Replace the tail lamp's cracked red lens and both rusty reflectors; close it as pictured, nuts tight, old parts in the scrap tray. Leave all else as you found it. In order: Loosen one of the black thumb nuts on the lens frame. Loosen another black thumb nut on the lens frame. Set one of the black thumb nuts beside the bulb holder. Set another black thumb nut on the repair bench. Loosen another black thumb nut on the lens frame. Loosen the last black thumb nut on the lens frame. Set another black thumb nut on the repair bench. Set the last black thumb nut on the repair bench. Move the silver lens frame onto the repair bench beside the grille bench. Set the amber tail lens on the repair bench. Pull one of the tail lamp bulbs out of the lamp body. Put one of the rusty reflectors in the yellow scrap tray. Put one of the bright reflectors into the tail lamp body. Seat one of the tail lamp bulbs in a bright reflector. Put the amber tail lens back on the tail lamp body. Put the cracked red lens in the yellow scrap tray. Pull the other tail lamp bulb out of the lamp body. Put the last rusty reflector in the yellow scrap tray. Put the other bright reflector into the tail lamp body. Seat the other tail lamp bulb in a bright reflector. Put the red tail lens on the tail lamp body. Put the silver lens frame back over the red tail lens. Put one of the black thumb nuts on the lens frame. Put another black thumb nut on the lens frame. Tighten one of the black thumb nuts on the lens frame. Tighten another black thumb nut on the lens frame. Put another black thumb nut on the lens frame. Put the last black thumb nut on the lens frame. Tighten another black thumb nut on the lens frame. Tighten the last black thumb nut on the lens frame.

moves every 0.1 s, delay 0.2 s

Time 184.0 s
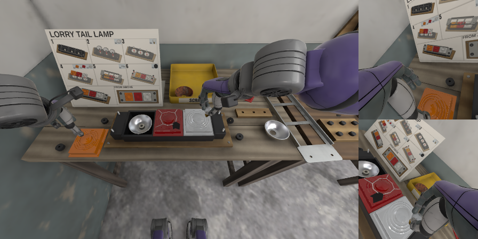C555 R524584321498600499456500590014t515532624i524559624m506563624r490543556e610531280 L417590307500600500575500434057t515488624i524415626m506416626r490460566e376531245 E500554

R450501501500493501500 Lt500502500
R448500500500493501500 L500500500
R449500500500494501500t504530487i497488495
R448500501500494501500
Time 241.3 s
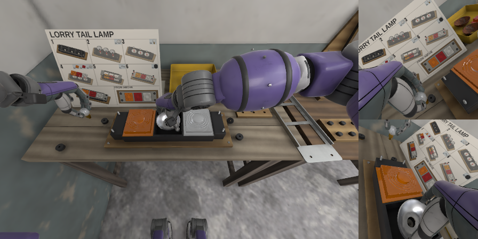C555 R490601322500600500430500572059t515495625i514594627m506545563r490543556e582537301 L423584318500600500497500400014t516467624i525438625m506437625r490457556e375533234 E500554

R500510500
R500506500
hold
hold
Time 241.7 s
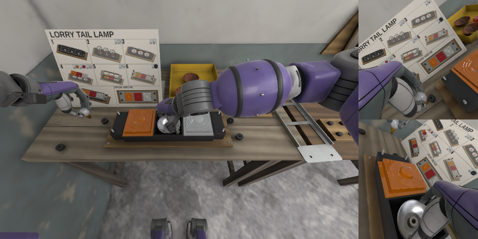C555 R490606322500600500430500572060t514494625i515594627m506545563r490543556e581541301 L423584318500600500497500400014t516467624i525438625m506437625r490457556e375533235 E500554

Rt501507501i500495501
R501501500t501500500i500501500
Rt501500500i500501500
Rt500501500i500499500
R500500500t499501500
R500499500
R500497500
R500495500
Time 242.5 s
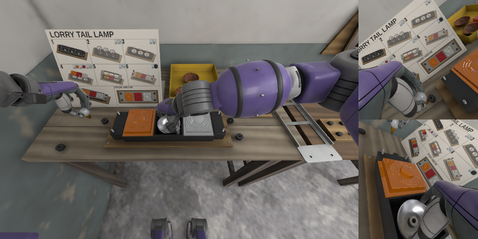C555 R490606322500600500430500572062t515493624i515595627m506545563r490543556e581541301 L423584318500600500497500400014t516467624i525438625m506437625r490457556e375533235 E500554

R500491500t500502501
R500484500
R500477500i500498500e501481501
R500471500
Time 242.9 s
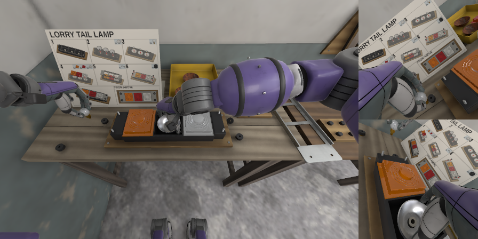C555 R490604322500600500430500572062t514493624i515594627m506545563r490543556e581540301 L423584318500600500497500400014t516467624i525438625m506437625r490457556e375533234 E500554

R500470500t500503501
R500476500
R500485500i500497501
R500493500i500495501
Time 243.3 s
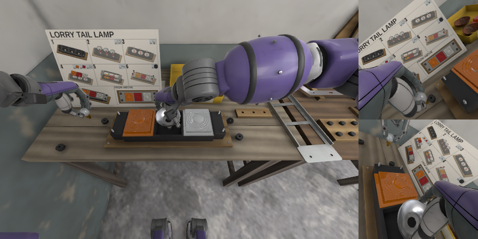C555 R490593322500600500431500572061t514493625i515594627m506545563r490543556e582532301 L423584318500600500497500400014t516467624i525438625m506437625r490457556e375533235 E500554

Ri500493501
Ri500492501
Rt501504501i501492501
Ri501492501
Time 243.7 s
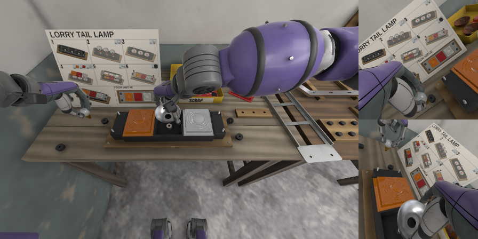C555 R490589322500600500430500572061t514493624i515593627m506545563r490543556e582529301 L423584318500600500497500400014t516467624i525438625m506437625r490457556e375533235 E500554

Rt500502501i500503500m500500501
Rt500501500i502507499m500497511r500500501
Rt500499500i502510498m499505538r500499503
Rt501496499i507510497m499539558r500499505
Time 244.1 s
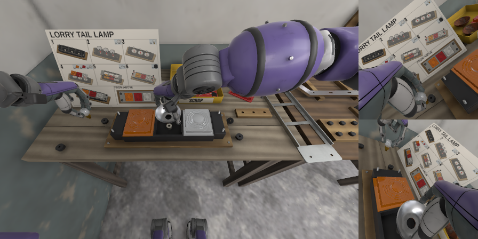C555 R490589322500600500430500572062t514491624i516591627m506545563r490543556e582529301 L423584318500600500497500400014t516467624i525438625m506437625r490457556e375533235 E500554

Ri507510498m501556550r500497507
Ri504507498m501555523r500498507
Ri502505498m500531503
Rm500513499r500500503
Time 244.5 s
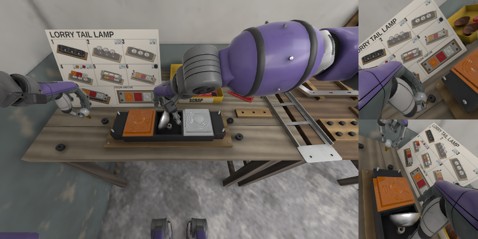C555 R490589322500600500430500572084t515489623i522601626m506574622r490542561e582529301 L423584318500600500497500400014t516467624i525438625m506437625r490457556e375533235 E500554

hold
R506500504500501500500t500505501i500491501m500492500 L507500500500501500500
R517500511500504500500t500510501i500485501m500488500 L520500501500503500500
R530500518500507500500t500513501i500484501m500488500 L535500501500505500500
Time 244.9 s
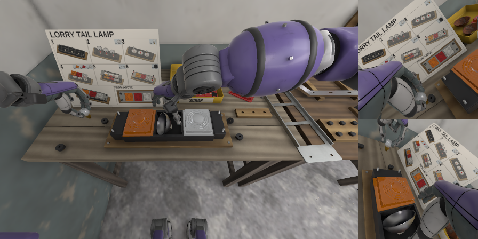C555 R490589322500600500430500572096t515488623i524606624m506606625r490540566e582529301 L423584318500600500497500400014t516467624i525438625m506437625r490457556e375533235 E500554

R539500523500508500500t500513500i500487500m500488500 L546500501500506500500e506483537
R543500526500509500500t500512500i500494500m500488500 L550501501500507500500e511480545
R544501527500510500500t500506500i500494500m500495500 L551501502501508500500e517479546
R544501526500510500500t500506500m500495500 L551501502501508500500
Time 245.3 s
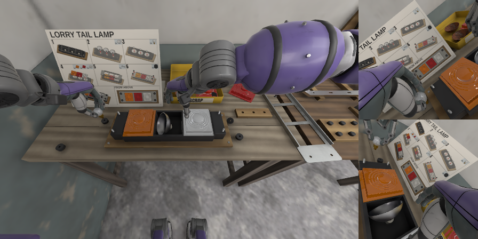C555 R502589329500600500437500578073t515502624i524588625m506591625r490540566e591529297 L436584319500600500491500400014t516467624i525438625m506437625r490457556e376529245 E500554

R543499526500510500500m500499500r500500499 L551499501500507500500
R544499527500510500500t500508500i500496500m500496499r500500498 L552500501500507499500
R543500526500509500500t500501500i500499500m500499500r500499500 L550501502500507499500e533488544
R543500526501509500500r500500501 L550501502500508500500e538488543
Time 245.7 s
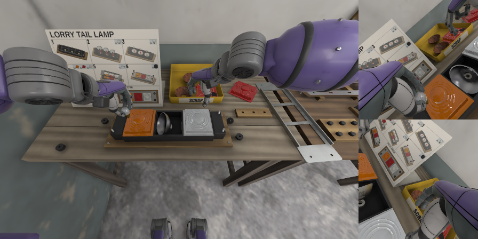C555 R521589341500600500449500586058t515510624i524583625m506583625r490540566e602529289 L459584320499600501479500402014t516467624i525438625m506437625r490457556e385520267 E500554

R544500526501510500500i500502500r500500501 L551501501501508500500e539492540
R544500526500510499500 L544506501501506499500e535498532
R544501526500510499500e506498493 L531515501500504499500
R544499527500510500500 L519519501500503500500
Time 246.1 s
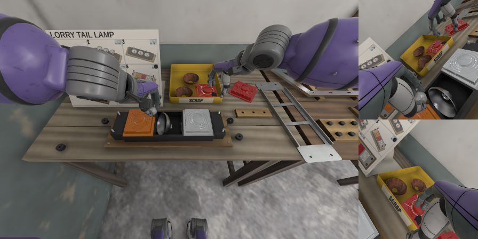C555 R540589352499600500462500593055t515512624i524581625m506582625r490540566e607530283 L481585321499600501469501405014t516467624i525438625m506437625r490457556e401516286 E500554

R543499527500510500500 L508520500
R544501526500510500500 L502522499
R543500526501510500500 L499520500
R542502526501509499500 L498517500500500500500t503469486m500514493
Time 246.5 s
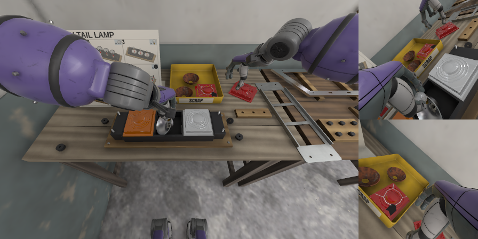C555 R557589362500600499474500597056t515511624i524582625m506582625r490540566e609530281 L490591321499600501464501407014t516467624i525438625m506437625r490457556e410519294 E500554

R540505525500509499500 L496514499
R530512520500507499500 L494510498i496517494m499515493
R514520510501504500500
R504519503
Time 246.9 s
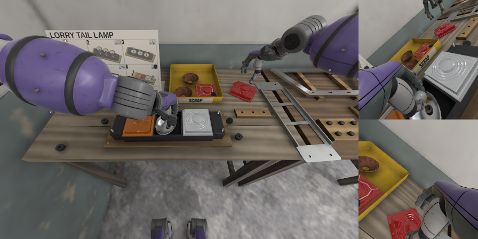C555 R578590375500600499490501600056t515511624i524582625m506582625r490540566e607532282 L492597322501600503464503407014t516465623i526436625m508435625r490457556e410524295 E500554

R500509501
R499502500500500499500 Lt502474488m498519492
hold
hold
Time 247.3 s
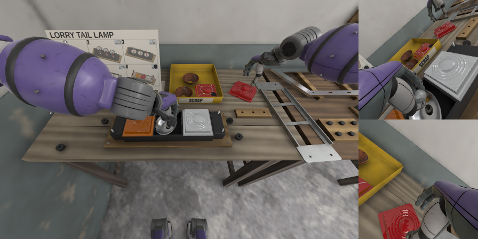C555 R582597378499600500494500600056t515511624i524582625m506582625r490540566e606535284 L491597322501600503464503407013t517463622i527436625m507434625r490457556e410524295 E500554

Lt499476488i494519493
hold
R498499501
Lt497478489
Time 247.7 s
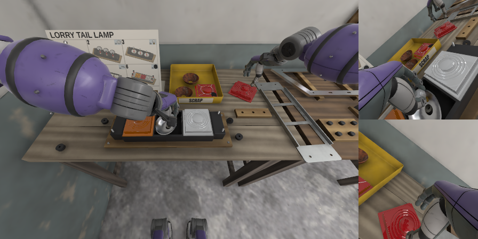C555 R582597378500600500494500600056t515511624i524582625m506582625r490540566e606535284 L491597322501600503464503407011t520461622i527435626m504434625r490457556e410524295 E500554

hold
hold
L495504499t496478490
L497502499
L498501500
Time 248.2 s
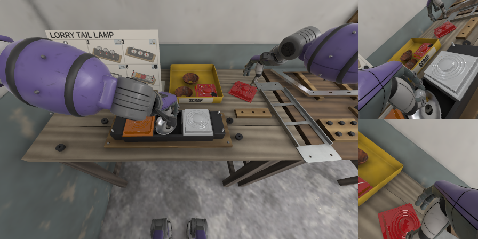C555 R582597378500600500494500600056t515511624i524582625m506582625r490540566e606535284 L492597322501600503463503407011t519461622i527435626m504434625r490457556e410524295 E500554

L499499500t495478489i494521492m502519491
L499496500
L499493500
L498491499t500474488i495518493m500518492
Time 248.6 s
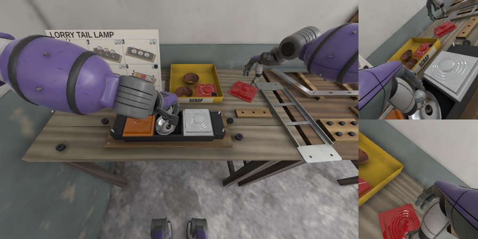C555 R582597378500600500494500600056t515511624i524582625m506582625r490540566e606534284 L492597322500600502464502407012t517462623i526435626m505434625r490457556e411523295 E500554

L499489499
L499481500t508472488i496513495e498484496
L496475500
L481479499500498500500t513479492i498506498m498517493
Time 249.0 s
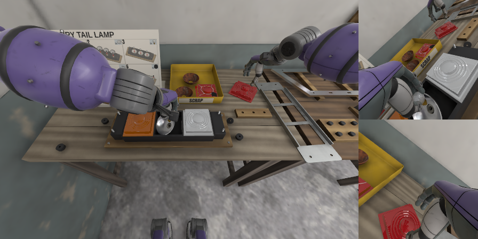C555 R582597378500600500494500600056t515511624i524582625m506582625r490540566e606534284 L492594322500600502464502407012t507465622i525441624m507433625r490457556e411521295 E500554

L463487499499496500500t514481494i498504499m499516494
L453495498499494500500t514481494i498505498e461500466
R499500500 L451499498500494500500t512480493i497507497m500515494e461505462
L450500498500494500500t508480492i497510496e462508457
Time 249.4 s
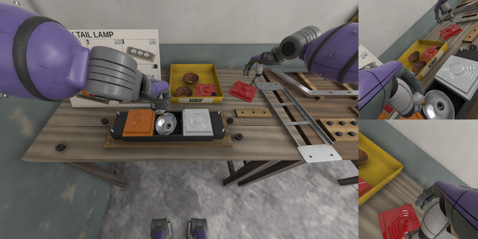C555 R582596378500600500494500600056t515511624i524582625m506582625r490540566e606534284 L483584321500600501467501406013t508465623i524441625m506433625r490457556e402516287 E500554

Re500496500 L451500498499495500500t505477491i497513496m499512495
L451500498499495501500t502475490i497515495m499512495
L450500499500494501500t502472488i496516494m499514494
L451501499500494500500t503470486i496516494m500515493
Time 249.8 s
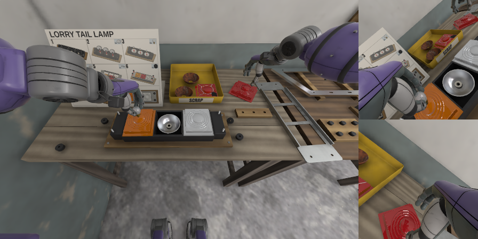C555 R582596378500600500494500600056t515511624i524582625m506582625r490540566e606534284 L462584320500600501475501403014t517466624i525437625m506436625r490457556e387519269 E500554

L451501498499494500500t503470486m500516493
L450500498499494501500i498516494
L453499499500494501500t503470486
L461500499500495500500
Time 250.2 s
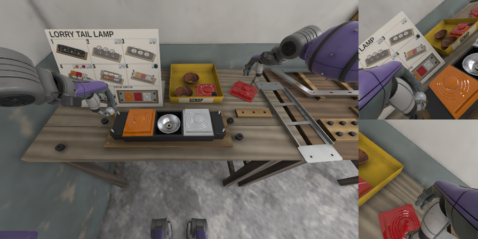C555 R582596378500600500494500600056t515511624i524582625m506582625r490540566e606533284 L443584319501600501483501402013t516466623i523438625m505436625r490457556e377527248 E500554

L472501499499497500500
L485500500
L496500500
hold
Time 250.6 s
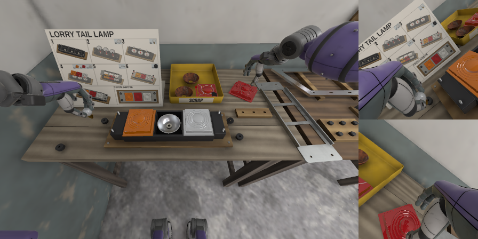C555 R582596378500600500494500600056t515511624i524582625m506582625r490540566e606533284 L424584318500600500491500400013t516466624i524438625m505436625r490457556e375533234 E500554

hold
hold
R500509501 L514500500501501500500
R501518502 L529500501501503500500
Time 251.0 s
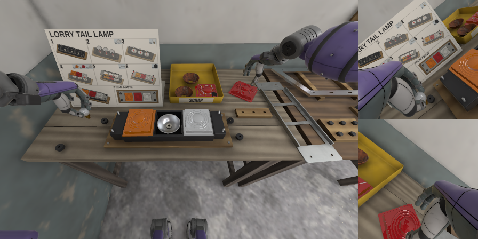C555 R582596378500600500494500600056t515511624i524582625m506582625r490540566e606533284 L423584318500600500491500400014t515466624i525438625m505436625r490457556e375533234 E500554

R502522503 L541500502501505500500t502470486m500515493
R502521503 L548501501501506499500e507481539
R501519501 L551501501501506499500e512478544
R500516500 L551500501501506499500e517478547
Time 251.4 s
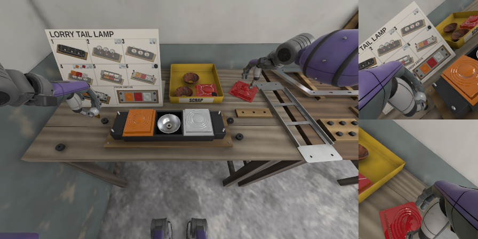C555 R582601378500600500494500600056t515511624i524582625m506582625r490540566e605536285 L431584319500600501488501401014t515466624i525438625m505436625r490457556e376530241 E500554

R500510499 L551501501500506499500
R500502500 L551500501501506499500
L551500501501506499500
L551500501501506499500e533488545
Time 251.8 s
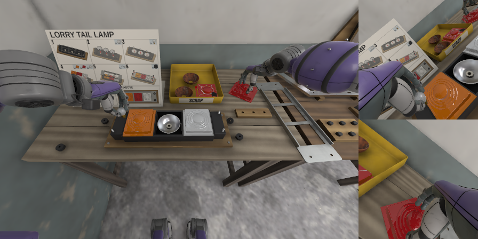C555 R582609379500600500494500600056t515511624i524582625m506582625r490540566e604539286 L455584320501600502478502402013t514466623i524438625m505436625r490457556e382521262 E500554

L551501502501506499500e537489543
Rm501500500 L547503501501506499500e537495537
L538509501501505499500
L526517501501503499500
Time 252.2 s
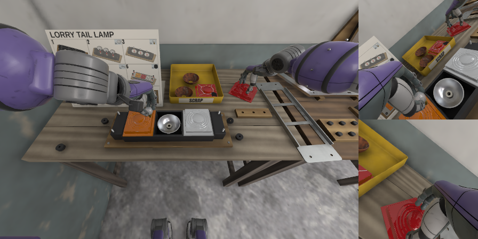C555 R582609379500600500494500600056t515511624i524582625m506582625r490540566e604539286 L478585320502600503469504405013t514466623i524438625m505436625r490457556e397516282 E500554

L514521500
L504521500
L500520500
L500518500e502511503
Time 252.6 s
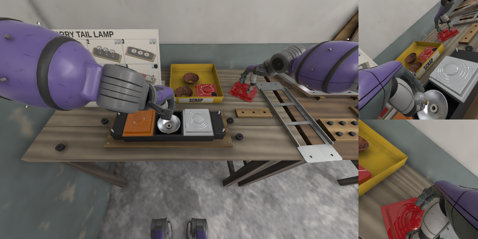C555 R582609379500600500494500600056t515511624i524582625m507582625r490540566e604539286 L490591321503600504465505407013t514466623i524438625m505436625r490457556e408520292 E500554

Rm499501501 L500511500e502505502
L500504500t505470486
hold
R501501500
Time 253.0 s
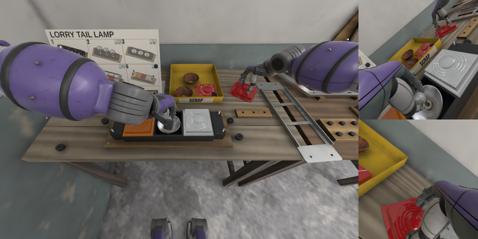C555 R582609379500600500494500600056t515511624i524582625m507582625r490540566e604539286 L490598321503600504465505407013t514466623i524438625m505436625r490457556e409525294 E500554

Rt500503500i500497500m500497500
Rt500509500i500491500m500491500
Rt500512500i500488500m500488500
Rt500511500i500488500m500488500
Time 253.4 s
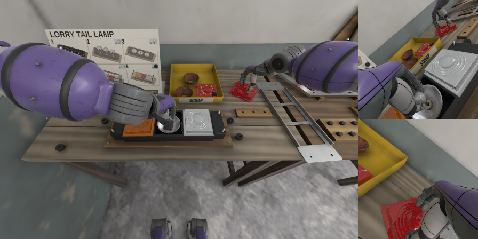C555 R582608379500600500494500600054t515512624i524581625m506581626r490540566e604539286 L490598321503600504465505407013t514466623i524438625m505436625r490457556e409525294 E500554

Rt499500500i500499500m500499500
Rt500505499i500501500m500500499r500500499
Rt501513497i499498499m500497498r500500497
Rt501518495i499494498m500494497
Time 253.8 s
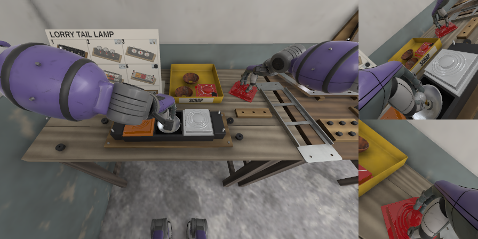C555 R582609379500600500494500600037t515519625i524571625m506571626r490540566e604539286 L490598321503600504465505407013t514466623i524438625m505436625r490457556e409525294 E500554

Rt501516496r500500497
Rt501518496i499490498m500489497r500500497
hold
Rr500500497
hold
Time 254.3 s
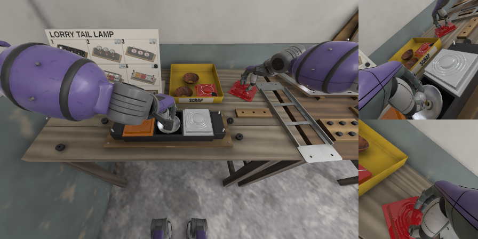C555 R582609379500600500494500600033t516523624i523571625m506572624r490540562e604539286 L490598321503600504465505407013t514466623i524438625m505436625r490457556e409525294 E500554

Rr500501497
hold
hold
R500500500r500501498
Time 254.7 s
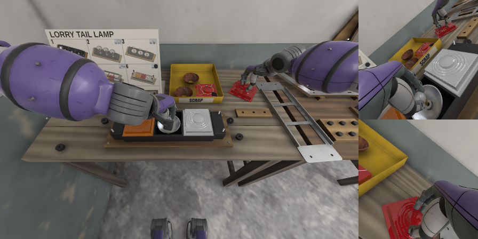C555 R582609379500600500494500600033t516522624i523570625m506571625r490541559e604539286 L490598321503600504465505407013t514466623i524438625m505436625r490457556e409525294 E500554

R500497500
R500492500
R500482500
R500475500
R500475500
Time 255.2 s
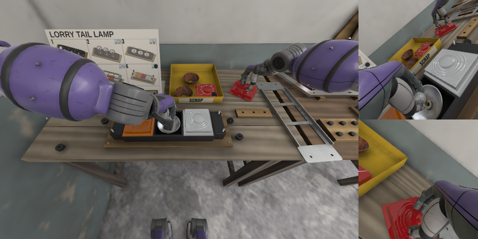C555 R582607379500600500494500600033t516522624i523570625m506571625r490542556e604538286 L490598321503600504465505407013t514466623i524438625m505436625r490457556e409525294 E500554

R500479500
R500488500 Lt506469485i496517493
hold
hold
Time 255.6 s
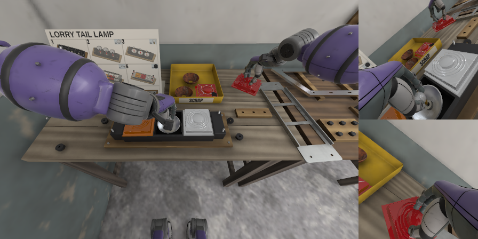C555 R582597379500600500494500600033t516522624i523570625m506571625r490542556e606534285 L490598321503600504465505407013t514466623i524438625m505436625r490457556e409525294 E500554

hold
hold
hold
hold
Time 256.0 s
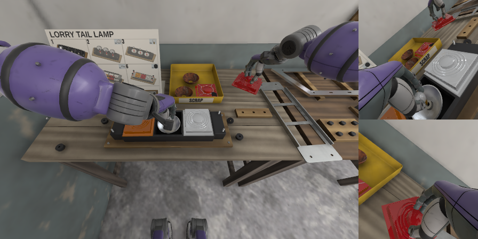C555 R582596379500600500494500600033t516522624i523570625m506571625r490542556e606534284 L490598321503600504465505407014t515466623i524437625m505436625r490457556e409525294 E500554

R500501500
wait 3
L499503500500501499500t504470485i497518493
L499505500500501498500
L499505500500500498500
